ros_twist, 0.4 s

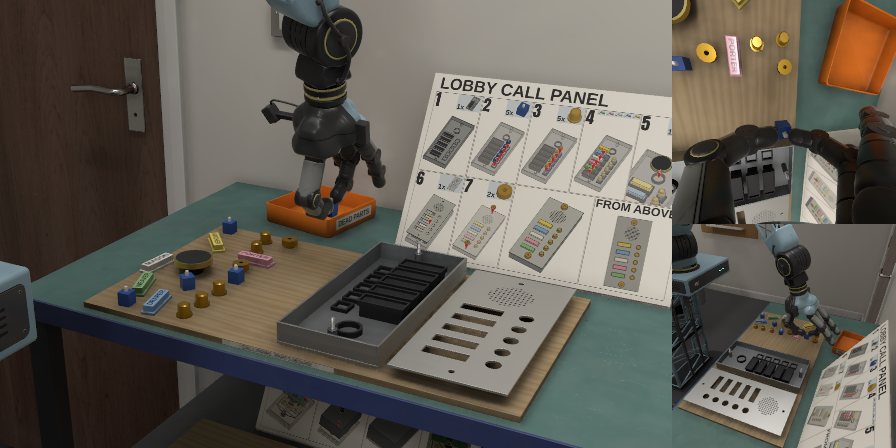R 733 -167 101, 24 6 -97, 97 -5 24, 11, tips 0 -19 158, 30 105 172, 0 16 160, -30 99 175. Camera -432 -747 557, 84 41 -35, 44 -90 1

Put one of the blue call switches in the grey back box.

twist: {linear: {x: -0.030, y: -0.179, z: -0.066}, angular: {x: 0.08, y: -0.06, z: 0.05}}
gripper: {position: 0.000}
thumb: {thumb_x: 0.000, thumb_y: 0.000, thumb_z: 0.000}
index: {index_x: 0.000, index_y: 0.000, index_z: 0.000}
middle: {middle_x: 0.000, middle_y: 0.000, middle_z: 0.000}
ring: {ring_x: 0.000, ring_y: -0.003, ring_z: 0.001}
